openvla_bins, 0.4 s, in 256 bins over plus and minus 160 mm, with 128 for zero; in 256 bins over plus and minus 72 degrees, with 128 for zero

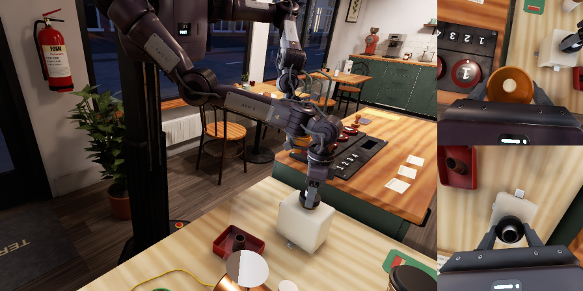R 264 148 742, -5 90 44, 37 -39 84, 57. L 289 -18 925, 25 95 18, -66 30 -69, 84. Base. Camera 595, 5 -90 -44

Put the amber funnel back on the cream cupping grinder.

128 128 128 124 201 164 110 128 128 128 128 128 128 181 128 128 128
